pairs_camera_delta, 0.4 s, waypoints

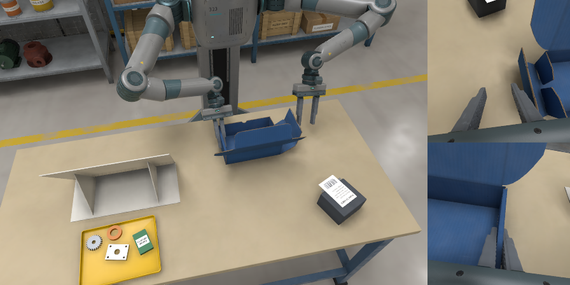R 37 10 1323, 16 97 17, -98 18 -10, 9. L 399 -90 1316, 1 93 37, -97 9 -21, 54. Base. Camera 1068, -4 -63 -78

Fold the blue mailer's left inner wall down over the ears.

R: position x=+0 y=+0 z=+0 rotation rx=+0.0 ry=+0.4 rz=-0.2 grip=-2 | L: position x=-20 y=+4 z=-3 | base forward=+0 left=-1 turn_left=+0.0
